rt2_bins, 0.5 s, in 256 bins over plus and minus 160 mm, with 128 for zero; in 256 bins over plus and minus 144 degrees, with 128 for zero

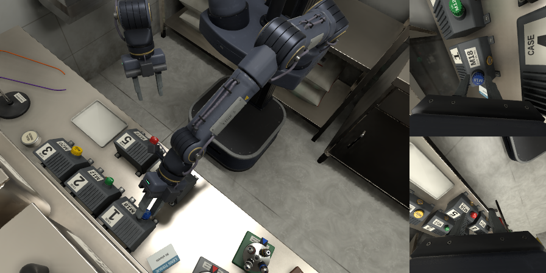R 563 -60 165, 19 31 -93, -86 51 0, 50. L 802 158 77, 70 0 -71, -67 35 -66, 37. Camera 893 351 840, -42 -26 -87, -64 77 8

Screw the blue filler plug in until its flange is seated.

0 128 128 128 128 128 128 140 128 128 128 129 128 127 255
